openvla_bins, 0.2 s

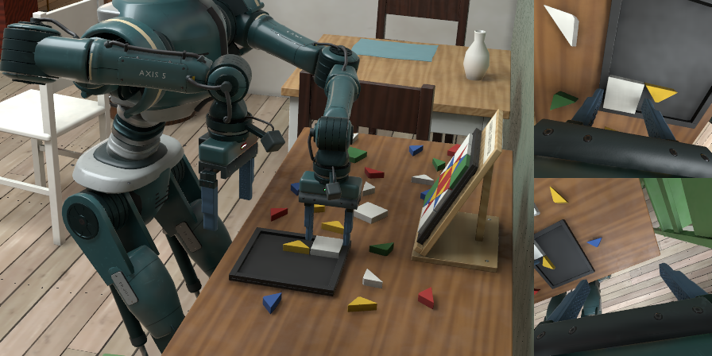R -60 44 1349, -2 91 41, -42 37 -83, 110. L 117 110 1649, -2 91 41, -97 -12 23, 61. Base. Camera 818, 2 -91 -41

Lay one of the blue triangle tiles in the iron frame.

128 128 128 128 128 128 255 138 107 143 129 131 130 142 128 128 128
